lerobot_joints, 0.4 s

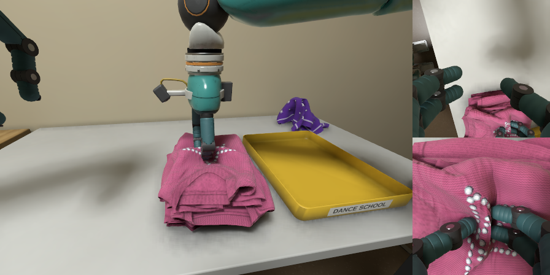R joints 86 36 -75 84 85 -85 67, 491 -54 95, 1 0 -100, 100 -2 1, 13, tips 0 -14 140, 12 18 143, -12 15 142. L joints 85 66 -59 121 -92 92 64, 418 178 225, 18 -1 -98, 97 -17 18, 40, tips 0 30 145, 12 -28 147, -12 -27 147. Torso joints 483. Base. Head -9 26. Camera 199 -14 270, 89 -13 -44, -15 -99 0
{"right_j1.pos": 86.3, "right_j2.pos": 35.6, "right_j3.pos": -74.6, "right_j4.pos": 84.1, "right_j5.pos": 84.5, "right_j6.pos": -84.6, "right_j7.pos": 67.1, "right_grip.pos": 11, "right_thumb_x.pos": 0.0, "right_thumb_y.pos": -13.7, "right_thumb_z.pos": 139.7, "right_index_x.pos": 11.5, "right_index_y.pos": 18.2, "right_index_z.pos": 143.2, "right_middle_x.pos": -11.5, "right_middle_y.pos": 15.2, "right_middle_z.pos": 142.5, "left_j1.pos": 84.6, "left_j2.pos": 66.2, "left_j3.pos": -59.2, "left_j4.pos": 121.0, "left_j5.pos": -91.6, "left_j6.pos": 92.4, "left_j7.pos": 63.6, "left_grip.pos": 32, "left_thumb_x.pos": 0.0, "left_thumb_y.pos": 29.5, "left_thumb_z.pos": 145.5, "left_index_x.pos": 11.5, "left_index_y.pos": -28.3, "left_index_z.pos": 146.9, "left_middle_x.pos": -11.5, "left_middle_y.pos": -27.5, "left_middle_z.pos": 146.7, "t1.pos": 482.6, "forward.pos": 0.0, "left.pos": 0.0, "turn_left.pos": 0.0, "pan.pos": -8.5, "tilt.pos": 25.9}

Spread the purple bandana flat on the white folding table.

{"right_j1.pos": 86.3, "right_j2.pos": 35.6, "right_j3.pos": -74.6, "right_j4.pos": 84.1, "right_j5.pos": 84.5, "right_j6.pos": -84.6, "right_j7.pos": 67.1, "right_grip.pos": 15, "right_thumb_x.pos": 0.0, "right_thumb_y.pos": -19.2, "right_thumb_z.pos": 144.1, "right_index_x.pos": 11.5, "right_index_y.pos": 18.3, "right_index_z.pos": 145.8, "right_middle_x.pos": -11.5, "right_middle_y.pos": 15.4, "right_middle_z.pos": 145.5, "left_j1.pos": 84.6, "left_j2.pos": 66.2, "left_j3.pos": -59.2, "left_j4.pos": 121.0, "left_j5.pos": -91.6, "left_j6.pos": 92.4, "left_j7.pos": 63.6, "left_grip.pos": 32, "left_thumb_x.pos": 0.0, "left_thumb_y.pos": 30.5, "left_thumb_z.pos": 145.4, "left_index_x.pos": 11.5, "left_index_y.pos": -28.4, "left_index_z.pos": 146.9, "left_middle_x.pos": -11.5, "left_middle_y.pos": -27.8, "left_middle_z.pos": 146.8, "t1.pos": 482.6, "forward.pos": 0.0, "left.pos": 0.1, "turn_left.pos": 0.0, "pan.pos": -8.6, "tilt.pos": 25.9}
